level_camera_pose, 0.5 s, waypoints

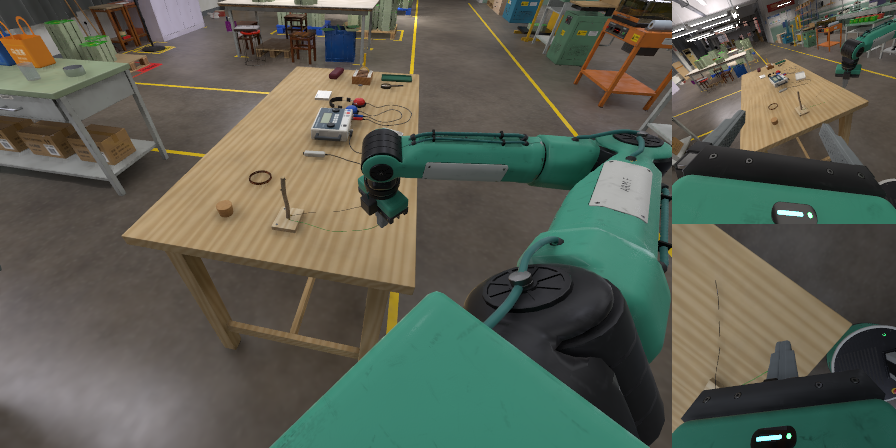R 110 467 496, 14 96 22, 54 11 -83, 0. L -399 206 207, 42 25 87, 76 42 -49, 110. Camera 579, 0 69 72, 100 0 0
R528617374514596522554511417000 L400552302542525587576542451110

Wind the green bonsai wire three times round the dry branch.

R527611381512593535580512441000
